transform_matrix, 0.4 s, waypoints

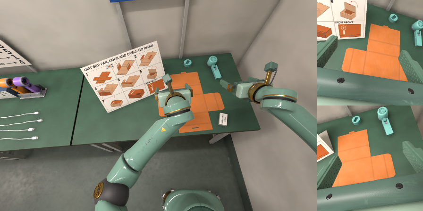R 678 -87 296, 78 12 -62, 12 -99 -4, 110. L 647 182 297, 79 6 -62, 11 -99 5, 110. Base. Camera 330 202 804, 42 6 -90, 2 -100 -6
right matrix: 0.619 0.123 0.775 0.678 0.047 -0.992 0.120 -0.087 0.784 -0.037 -0.620 0.296; gripper: 0.110
left matrix: 0.609 0.106 0.786 0.647 0.101 -0.993 0.055 0.182 0.786 0.046 -0.616 0.297; gripper: 0.110
base: 0.000 0.000 0.000

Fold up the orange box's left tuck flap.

right matrix: 0.620 0.123 0.775 0.678 0.048 -0.992 0.119 -0.087 0.784 -0.037 -0.620 0.193
left matrix: 0.616 0.105 0.781 0.647 0.097 -0.994 0.057 0.182 0.782 0.040 -0.622 0.194
